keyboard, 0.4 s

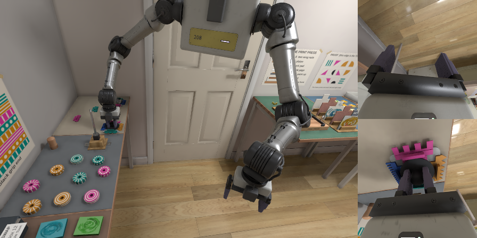R -333 619 822, 0 100 0, 99 0 10, 25. L 240 494 319, 0 100 0, 93 0 -37, 94. Base. Camera 645, 4 56 83, 100 -8 0

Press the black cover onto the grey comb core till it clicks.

R> r2 w1 x25
